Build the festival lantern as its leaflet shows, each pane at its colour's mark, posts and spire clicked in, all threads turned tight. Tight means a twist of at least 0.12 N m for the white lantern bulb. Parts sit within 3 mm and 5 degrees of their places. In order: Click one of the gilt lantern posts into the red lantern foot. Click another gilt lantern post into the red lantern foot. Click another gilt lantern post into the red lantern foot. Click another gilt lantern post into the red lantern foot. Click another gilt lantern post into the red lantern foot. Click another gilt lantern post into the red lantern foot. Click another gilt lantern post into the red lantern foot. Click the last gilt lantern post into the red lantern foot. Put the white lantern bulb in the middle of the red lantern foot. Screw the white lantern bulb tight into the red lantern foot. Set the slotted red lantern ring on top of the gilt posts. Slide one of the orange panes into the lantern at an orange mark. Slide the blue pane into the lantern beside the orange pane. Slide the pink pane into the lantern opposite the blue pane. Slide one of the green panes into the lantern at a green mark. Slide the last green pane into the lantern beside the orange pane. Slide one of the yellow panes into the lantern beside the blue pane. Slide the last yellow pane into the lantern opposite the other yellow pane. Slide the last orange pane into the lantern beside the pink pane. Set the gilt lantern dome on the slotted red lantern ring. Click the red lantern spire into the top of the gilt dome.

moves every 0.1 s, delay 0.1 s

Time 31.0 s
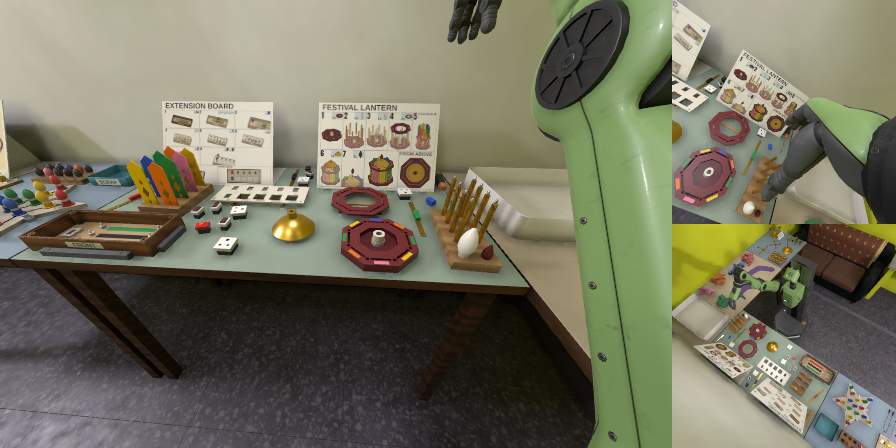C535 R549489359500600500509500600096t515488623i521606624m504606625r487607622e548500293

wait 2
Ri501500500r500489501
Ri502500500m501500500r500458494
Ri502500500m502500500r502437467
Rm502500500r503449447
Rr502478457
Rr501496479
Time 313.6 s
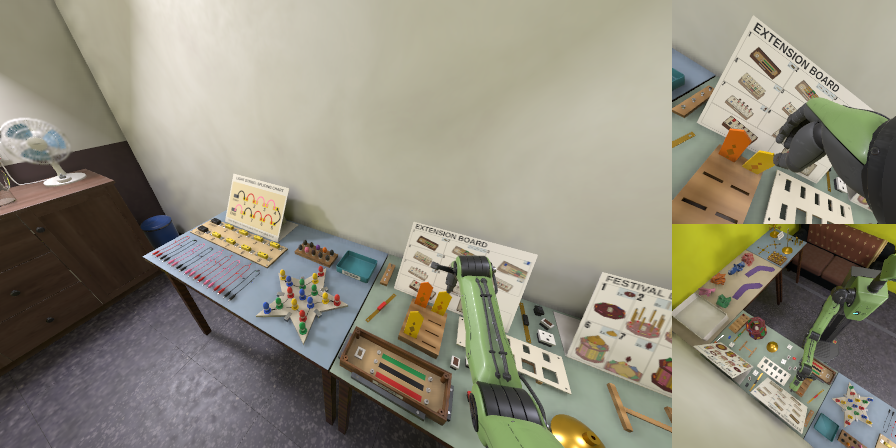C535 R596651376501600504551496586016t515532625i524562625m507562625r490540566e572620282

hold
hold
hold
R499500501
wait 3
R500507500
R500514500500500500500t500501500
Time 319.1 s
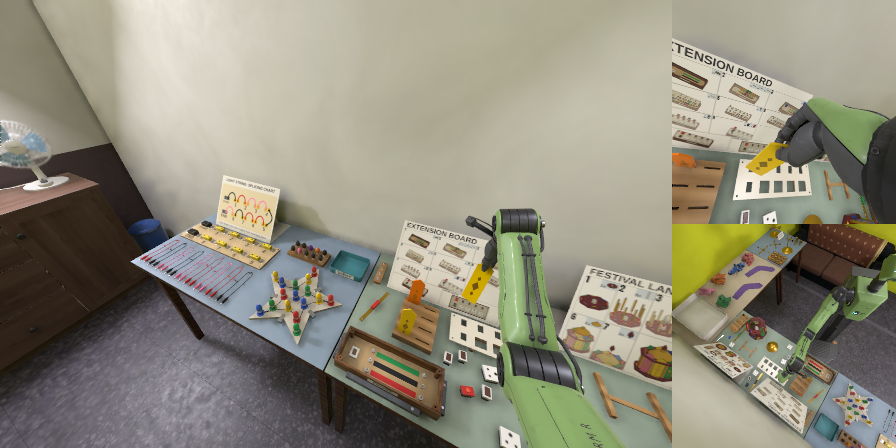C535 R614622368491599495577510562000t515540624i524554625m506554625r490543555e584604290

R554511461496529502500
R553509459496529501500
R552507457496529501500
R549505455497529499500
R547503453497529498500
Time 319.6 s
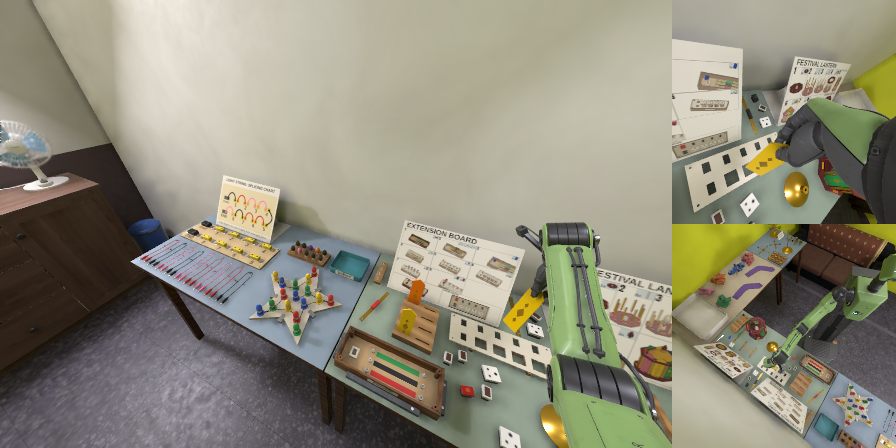C535 R641628349484598493597517515000t515540624i524554625m506554625r490543555e597600283

R546501451497529498500
R544498450498529497500
R542496448498529496500
R539495447498528496500
R537493445498528495500
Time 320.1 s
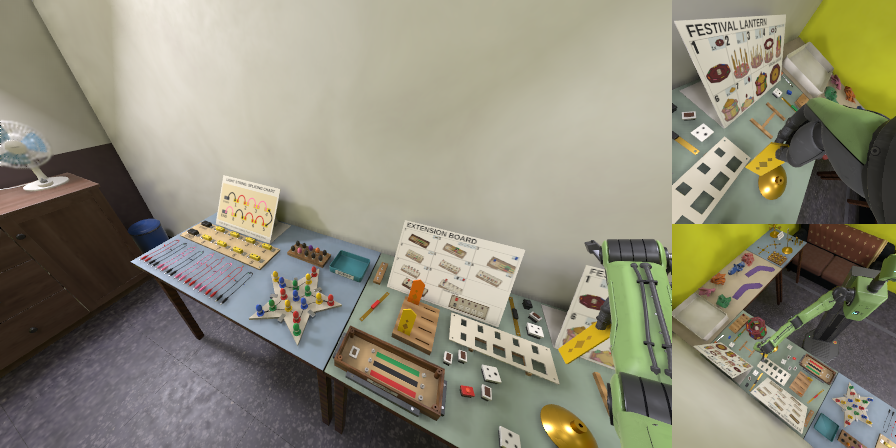C535 R665628325485599498593513464000t515540624i524554625m506554625r490543555e608594274

R534491445498528494500
R532489443498529494500
R529487443498528494500
R526486443498528493500
R523487445498526492500
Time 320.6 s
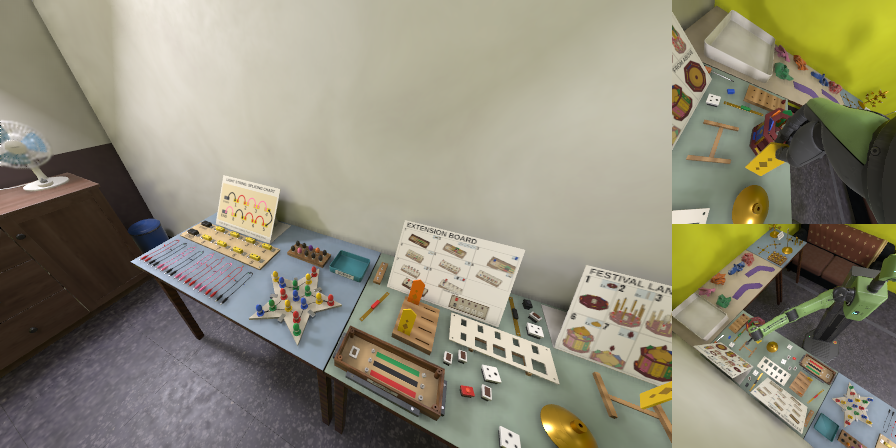C535 R683623297494600500564504423000t515540624i524554625m506554625r490543555e617586264

R518494454498522493500
R511504466498516495500t501514495i498492497
R505512482498510497500
R501515493499504499500
R500510500
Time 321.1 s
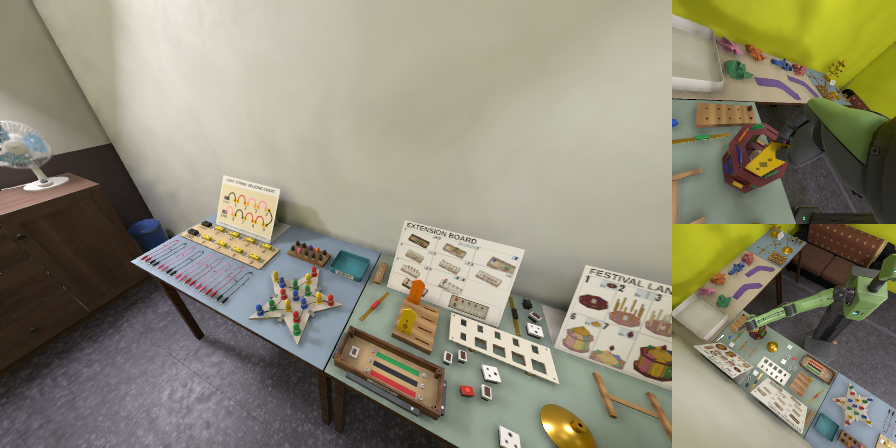C535 R692622276504600498534496406000t515540624i523554625m506554625r490543555e621582258

hold
R499500500
hold
hold
hold
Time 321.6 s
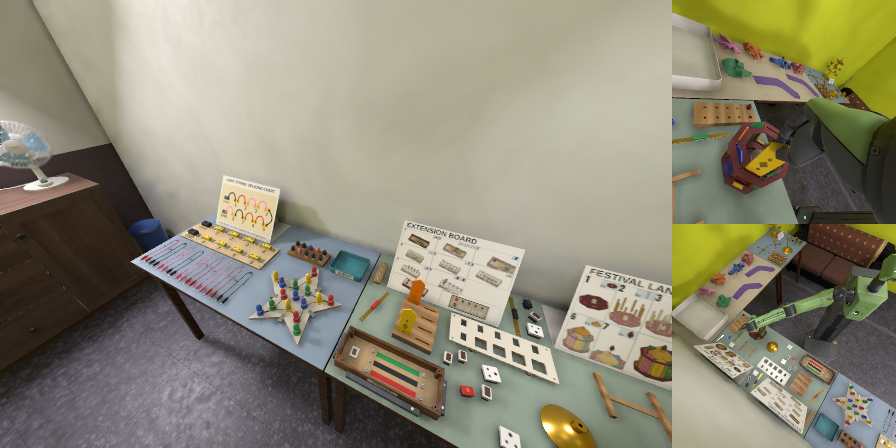C535 R692625276504600497533496406000t515540624i523554625m506554625r490543555e621583258

R500502501
R499504501
R499506501
R499507500
R500508499499500500500
R500508499
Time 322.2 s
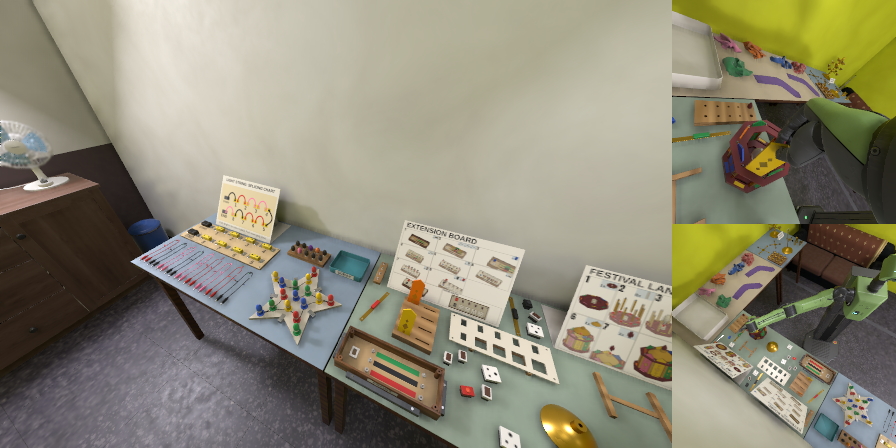C535 R692627276504600497533496406000t515540624i523554625m506554625r490543555e621583259

R500508500500499500500
R500507501500498500500
hold
R499502500
hold
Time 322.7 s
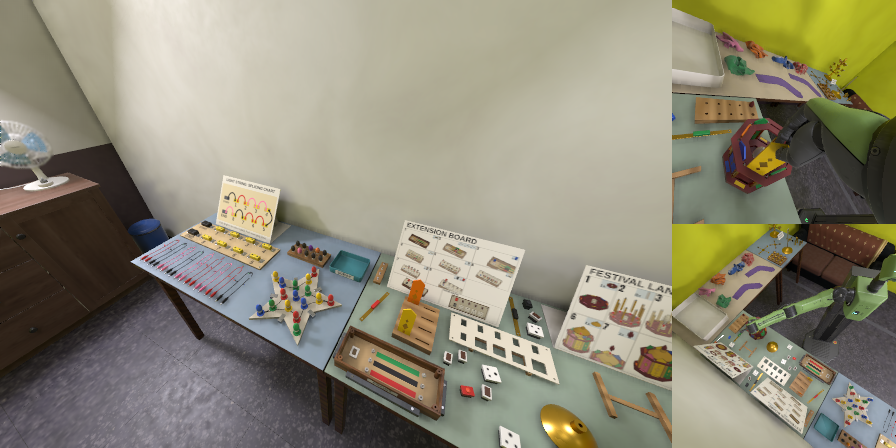C535 R692631276504600497535495406000t515540624i523554625m506554625r490543555e620585259

hold
hold
R500503500e500504500
R500511500e500511500
R500519500e500519500
R500525500e500523501
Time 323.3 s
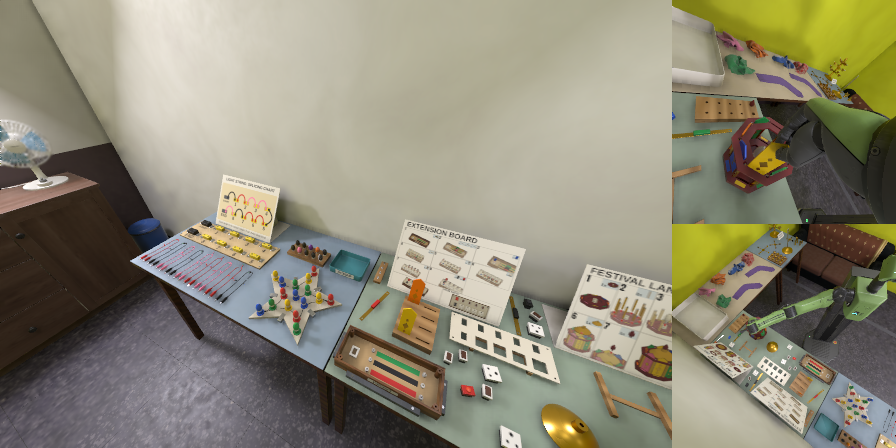C535 R692632276504600497535495406000t515540624i523554625m506554625r490543555e620585259

R499528500e499524501
R499524500e500522501
R499520500e500521500
R500519500e500521500
R500520500e500521500
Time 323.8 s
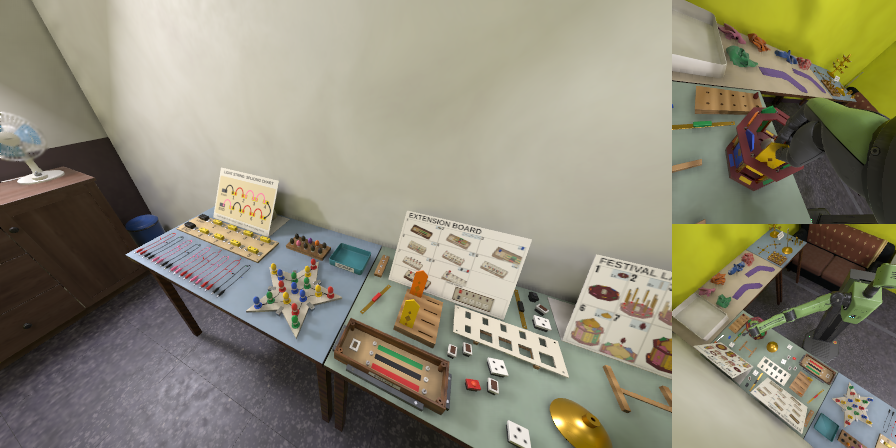C535 R692633276504600497535495406000t515540624i523554625m506554625r490543555e620585259

R500520500e500521500
R500518500e500521500
R499513500e501519499
hold
R499501500500500500500
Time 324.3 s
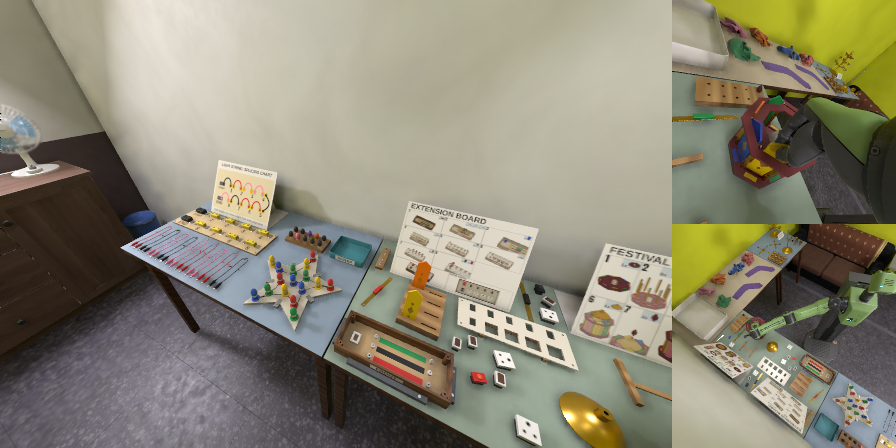C535 R692632276504600497535495406000t515540624i523554625m506554625r490543555e620585259

hold
R499501500
hold
hold
R500500499501502500500
R500500499502504501500
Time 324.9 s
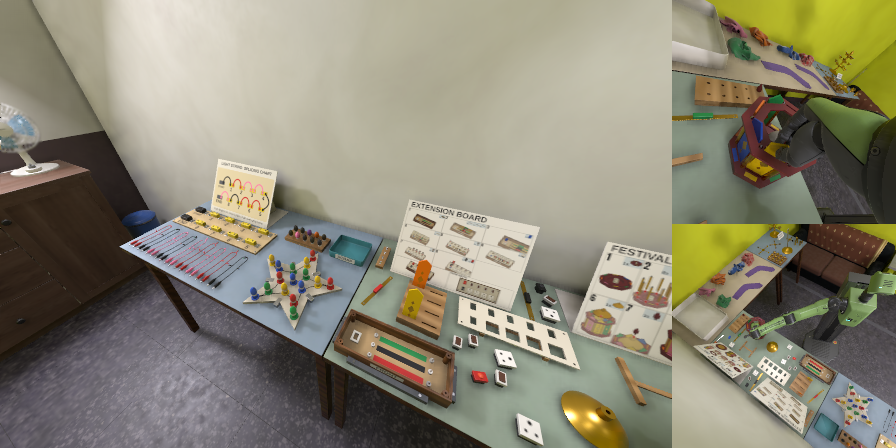C535 R692631276504600497535495406000t515540624i523554625m506554625r490543555e620585259

R500500499502503501500
hold
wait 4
R500499500
hold
hold
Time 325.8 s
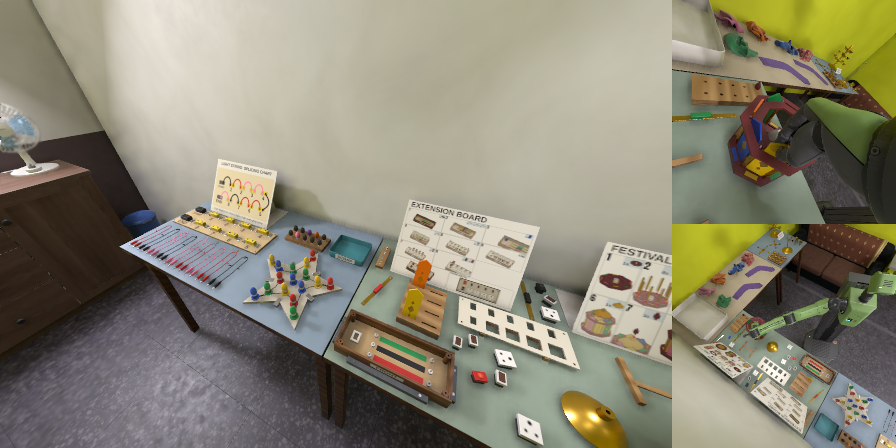C535 R692632276503600499532498405000t515540624i523554625m506554625r490543555e620583260

R500500500
R500500500500500499500
R500499500499500499500
R499499500
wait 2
R500501500
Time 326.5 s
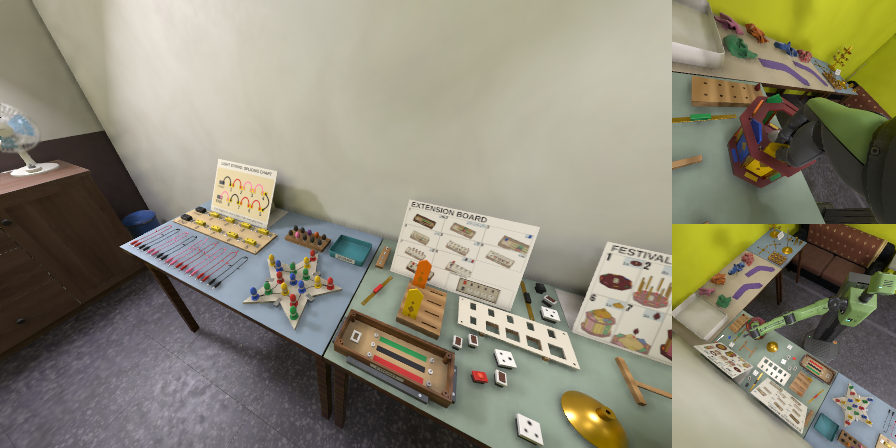C535 R692631276504600498532497405000t515540624i523554625m506554625r490543555e620584259

R500504500e500505500
R500510500e500511500
R500513500e500514500
R500509500e500510500
hold
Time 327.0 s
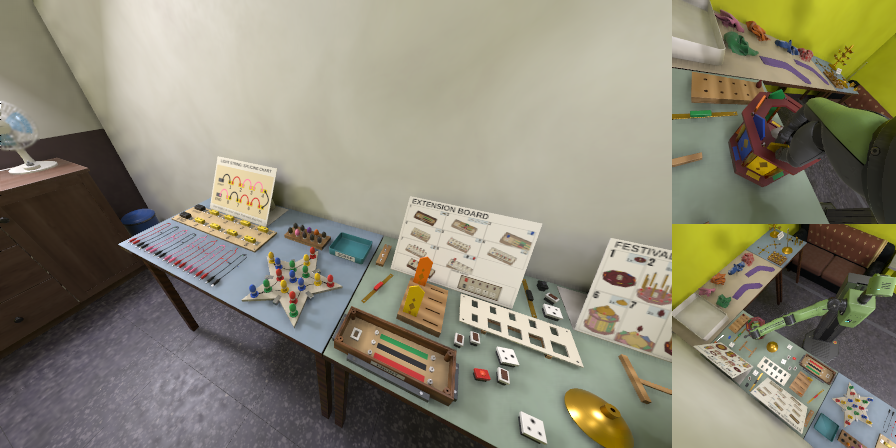C535 R692631276504600498532497405000t515540624i523554625m506554625r490543555e620583259

hold
hold
hold
Rt500511497i499494498m500495498
Rt500504499i500498499m500498499
Rt500499500i500501500m500501500
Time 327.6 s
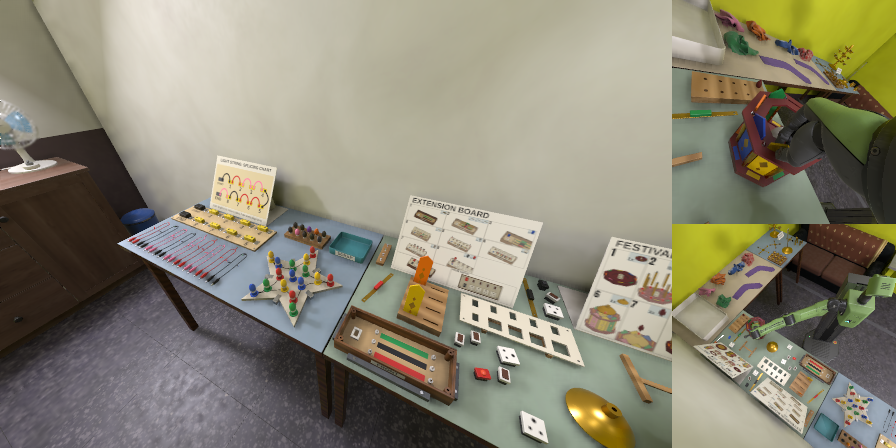C535 R692631276504600498532497405000t514539624i523554625m506554625r490543555e620584259

Rt500498500i500502500m500502500
Rt500497500i500503500m500503500
Rt500496500i500504500m500504500
Rt500495500i500504500m500504500r500498505
Rt501495500i500503500m500503500r500499505
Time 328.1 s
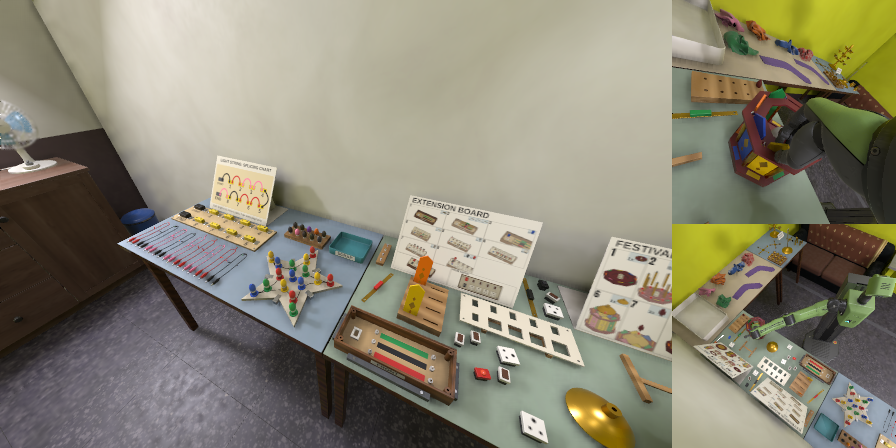C535 R692631276504600498532497405007t514536624i523558625m506558625r490543555e620584259

Rt501496500r500499505
Rt501497500r500499506
hold
Rr500499504
hold
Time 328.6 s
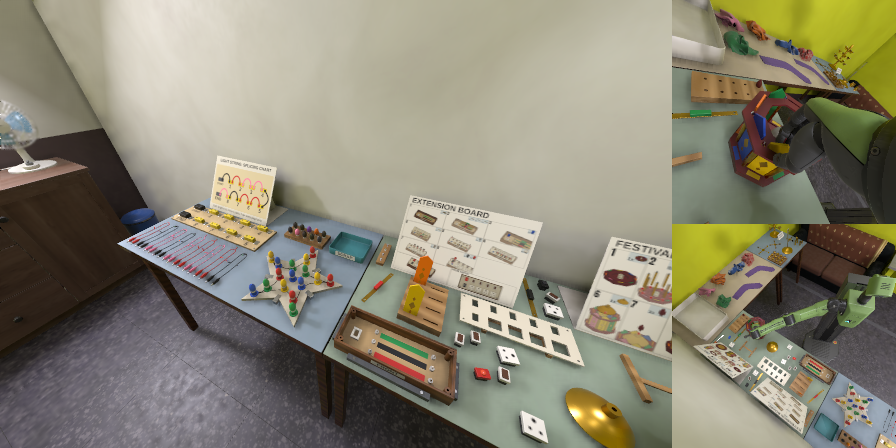C535 R692631276504600498532497405014t515531624i524560625m506560625r490540565e620584259

hold
R500498500
R500493500t499500500e500493500
R500486500t500501500e500485500
R499478500t500502500e500479500
R499473500e501477499
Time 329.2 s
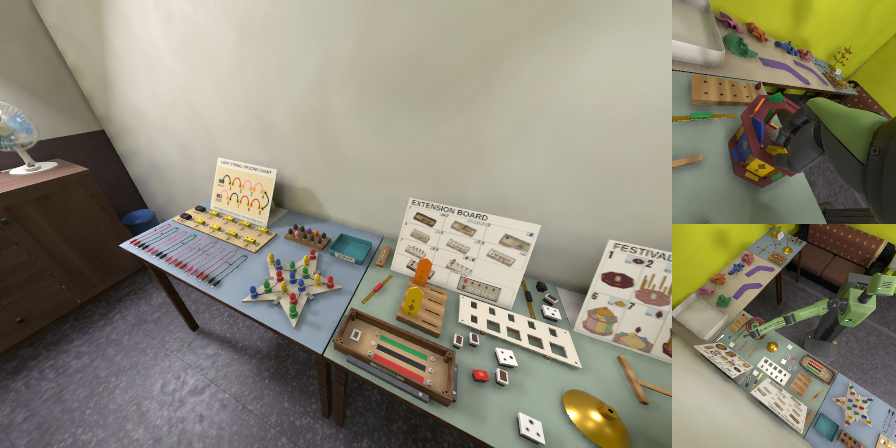C535 R692631276504600498532497405014t515531624i524560625m506560625r490540566e620585259

R500473500t500501500e501477499
R500476500e500478500
R500479500e500479500
R500479500e500479500
R500480500e500479500
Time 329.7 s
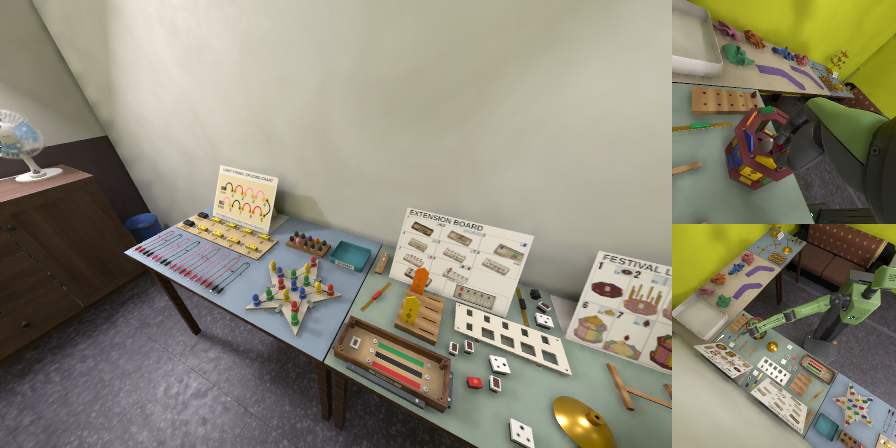C535 R692629276504600498532497405013t515533624i524560625m506560625r490540566e620584259

R500479500e500479500
R499479500e500479500
R499478500e500479500
R500482500e499480501
R500488500e499483501
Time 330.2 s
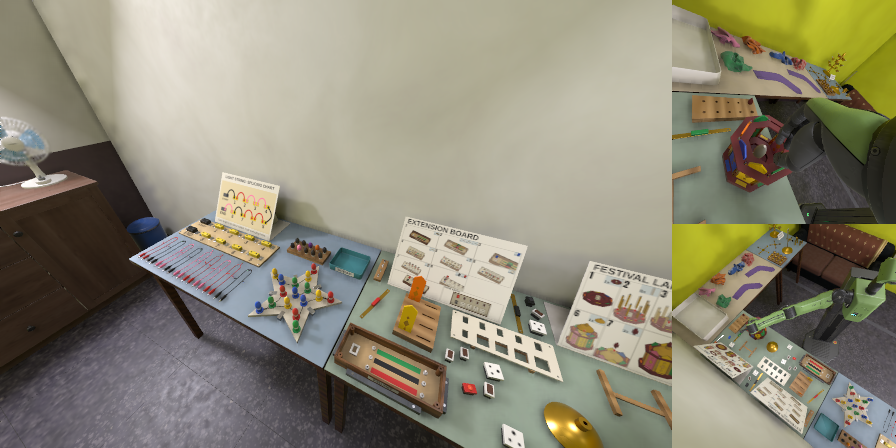C535 R692629276504600498532497405013t515533624i524560625m506560625r490540566e620584259

hold
hold
hold
hold
hold
B500500502
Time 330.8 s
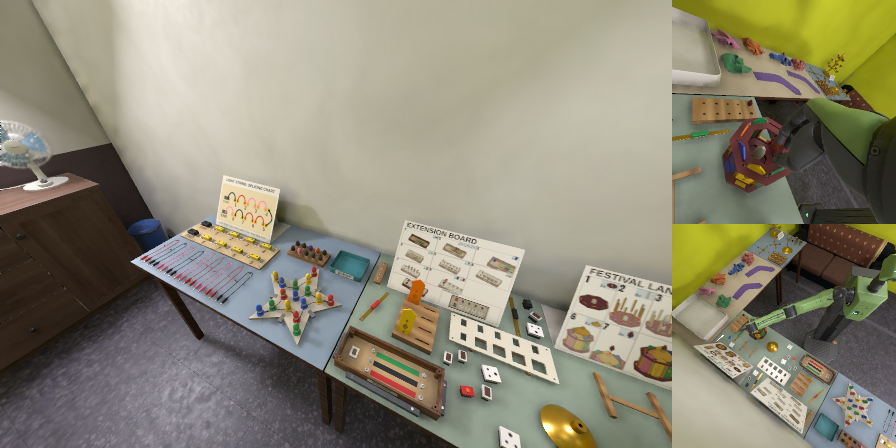C535 R692631276504600498532497405013t515533624i524560625m506560625r490540566e620584259

B500500511
B500500521
B500500523
B500500514
hold
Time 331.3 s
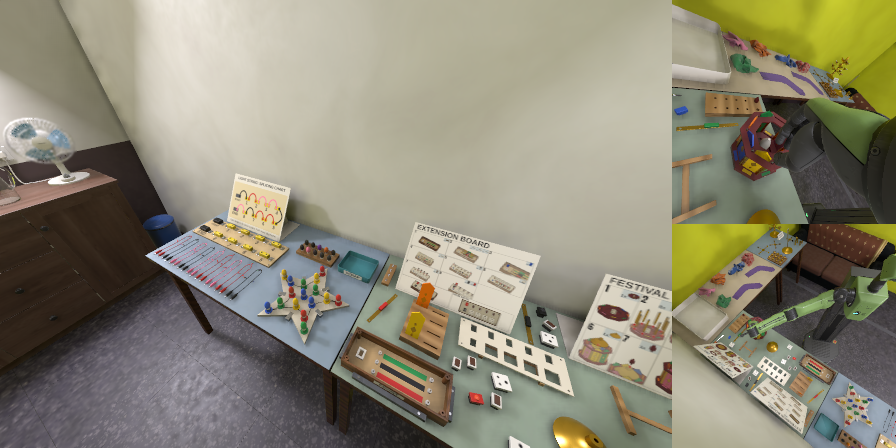C535 R692631276504600498532497405013t515533624i524560625m506560625r490540566e621584258

hold
hold
hold
hold
R493503509498495502500
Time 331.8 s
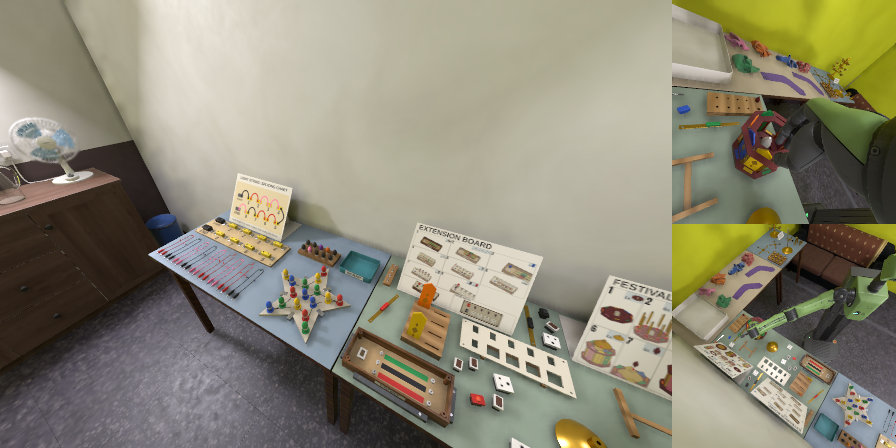C535 R692631276504600498532497405013t515533624i524560625m506560625r490540566e620584259

R486507518497490504500
R476513531496483507500
R468516540495477508500
R461518546496474509500
R458518547497474508500
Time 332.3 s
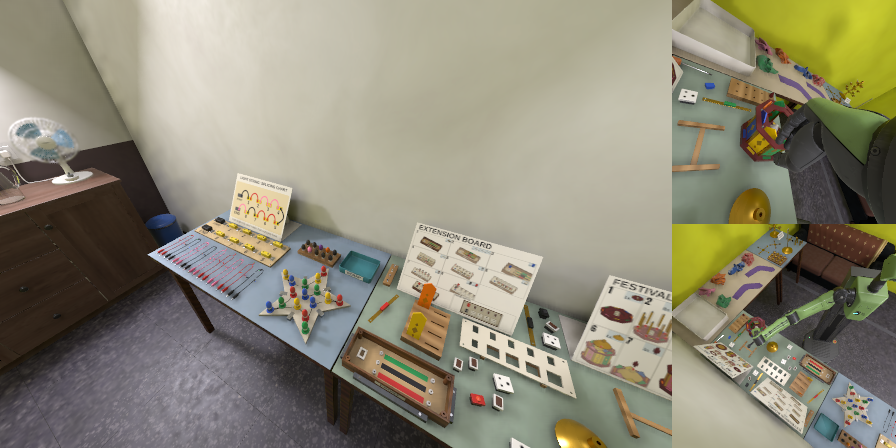C535 R681637289496600491557495418013t515533624i524560625m506560625r490540566e617591261

R456517545499475508500
R454516545500475508500
R453514544502475508500
R452513543503475507500
R451512542503475506500
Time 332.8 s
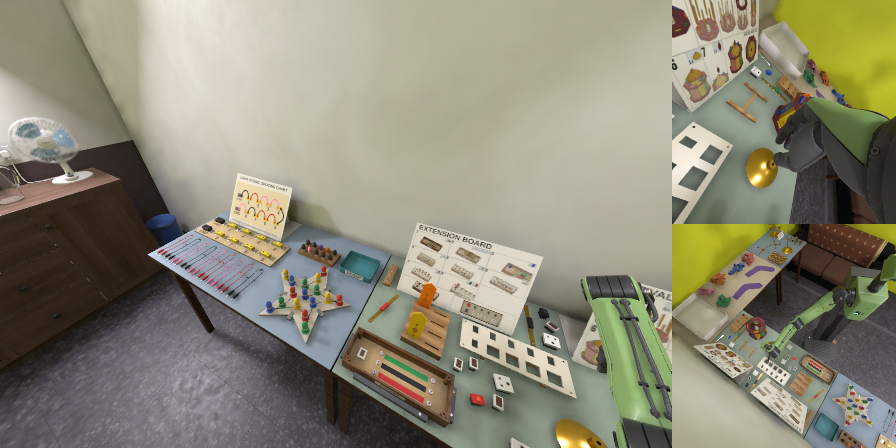C535 R657645311488598486587504451013t515533624i524560625m506560625r490540566e607604264

R449510541504475506500
R448508539505476506500
R446507538506475506500
R444506536506475505500
R443504534507474505500
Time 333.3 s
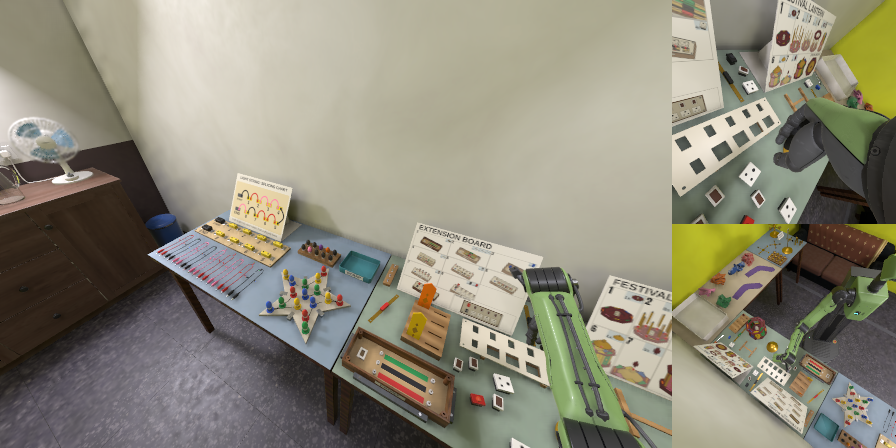C535 R631650330484598488599516494013t515533624i524560625m506560625r490540566e596615267

R442502532508474504500
R440502531508473504500
R439501529509473503500
R438500526510472502500
R437499523511471501500
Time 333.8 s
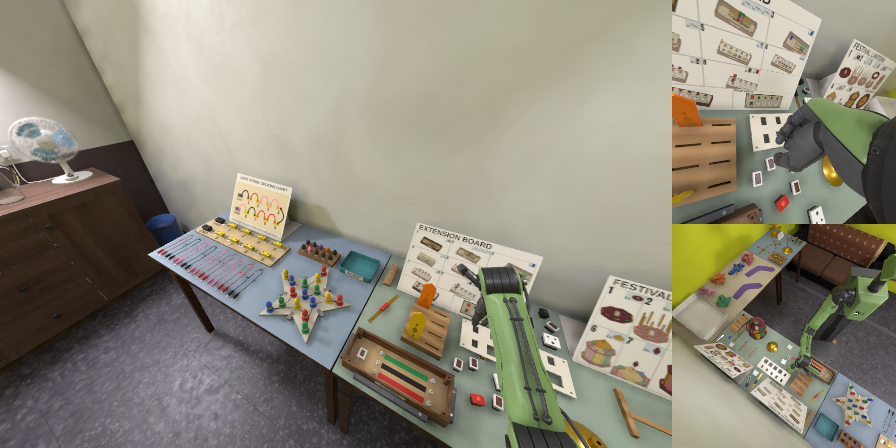C535 R601651345482598493589519542013t515533624i524560625m506560625r490540566e582624269

R437499520511471500500t500499500i500501500m500501500
R442501516511473499500
R450502513511477498500i500502500m500502500
R462502509509482498500
R474501505506488499500
